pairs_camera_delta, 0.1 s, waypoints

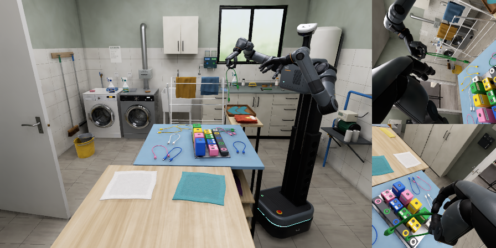R 356 -423 1674, 8 97 22, -94 15 -30, 0, tips 18 45 108, 25 60 108, 6 45 63, -14 43 56. L 536 -326 1408, -66 71 25, 31 56 -77, 96, tips 17 13 122, 29 -106 123, 6 -107 125, -18 -107 121. Base. Camera 736, 0 -94 -34

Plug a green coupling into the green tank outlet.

R: position x=+1 y=+0 z=-1 rotation rx=+0.0 ry=+0.0 rz=+0.4 grip=+1 thumb thumb_x=+2 thumb_y=+15 thumb_z=-10 index index_x=-1 index_y=-13 index_z=-6 middle middle_x=+0 middle_y=+0 middle_z=+0 ring ring_x=+0 ring_y=-1 ring_z=+0 | L: position x=+2 y=+0 z=+0 rotation rx=+0.0 ry=+0.0 rz=+0.1 grip=-1 thumb thumb_x=+0 thumb_y=+0 thumb_z=+0 index index_x=+0 index_y=+1 index_z=+1 middle middle_x=+0 middle_y=+0 middle_z=+0 ring ring_x=+0 ring_y=+1 ring_z=+0 | base forward=+23 left=-1 turn_left=-5.2
